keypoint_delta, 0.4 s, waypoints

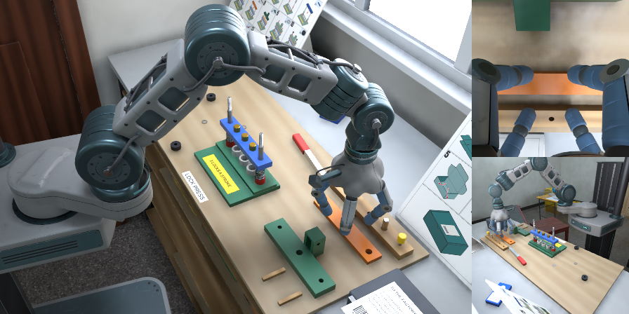R 218 764 696, 0 100 0, 30 0 95, 63, tips 0 -41 157, 41 0 158, 0 41 157, -41 0 157. Base. Camera 826, -1 66 75, 100 2 0

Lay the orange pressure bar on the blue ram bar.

R501529501498500495502500503t500500500i500500500m500500500r500500500 B500500500
